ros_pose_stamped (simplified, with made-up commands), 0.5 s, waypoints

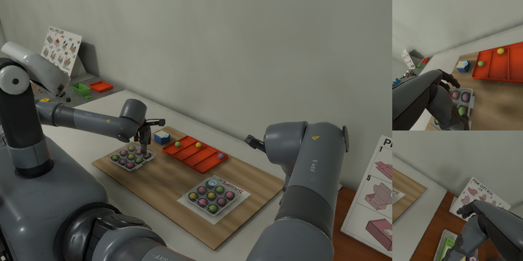R 481 -326 242, -1 1 -100, 99 -13 -1, 96, tips 17 -13 122, 29 106 123, 6 107 125, -18 107 121. L 504 313 85, -2 1 -100, -64 -77 1, 43, tips 17 -7 119, 27 -90 125, 6 -44 75, -13 -40 67. Camera -87 -590 750, 60 63 -49, 72 -69 -1
right_pose: {position: {x: 0.4813, y: -0.3256, z: 0.2421}, orientation: {x: -0.752, y: -0.659, z: 0.003, w: 0.006}}
right_gripper: {position: 0.0960}
right_thumb: {thumb_x: 0.0169, thumb_y: -0.0127, thumb_z: 0.1219}
right_index: {index_x: 0.0291, index_y: 0.1060, index_z: 0.1235}
right_middle: {middle_x: 0.0056, middle_y: 0.1070, middle_z: 0.1246}
right_ring: {ring_x: -0.0180, ring_y: 0.1068, ring_z: 0.1211}
left_pose: {position: {x: 0.5039, y: 0.3126, z: 0.0847}, orientation: {x: -0.941, y: 0.339, z: 0.008, w: 0.000}}
left_gripper: {position: 0.0430}
left_thumb: {thumb_x: 0.0169, thumb_y: -0.0073, thumb_z: 0.1187}
left_index: {index_x: 0.0275, index_y: -0.0900, index_z: 0.1253}
left_middle: {middle_x: 0.0056, middle_y: -0.0437, middle_z: 0.0745}
left_ring: {ring_x: -0.0131, ring_y: -0.0402, ring_z: 0.0668}

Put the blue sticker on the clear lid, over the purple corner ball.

right_pose: {position: {x: 0.4813, y: -0.3255, z: 0.2421}, orientation: {x: -0.752, y: -0.659, z: 0.003, w: 0.006}}
left_pose: {position: {x: 0.5397, y: 0.3296, z: 0.0845}, orientation: {x: -0.843, y: 0.538, z: 0.009, w: 0.000}}
left_gripper: {position: 0.0246}
left_thumb: {thumb_x: 0.0170, thumb_y: -0.0190, thumb_z: 0.1079}
left_index: {index_x: 0.0267, index_y: -0.0744, index_z: 0.1086}
left_ring: {ring_x: -0.0131, ring_y: -0.0402, ring_z: 0.0669}
